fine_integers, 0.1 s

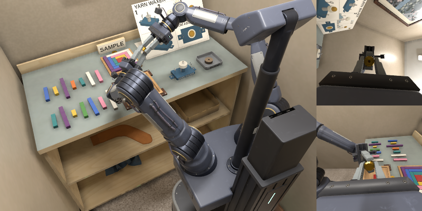R 476 209 1086, -19 86 -47, 98 19 -4, 30. L 474 223 1079, 52 -74 42, -5 47 88, 30. Camera -449 482 1742, 65 -22 -73, -37 -93 -5
47607,20930,108601,-13940,-16516,-7854,3036,47412,22339,107892,10420,4618,3380,3017

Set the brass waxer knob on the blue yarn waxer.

47585,20927,108611,-13936,-16515,-7877,2019,47399,22343,107910,10374,4596,3376,2015
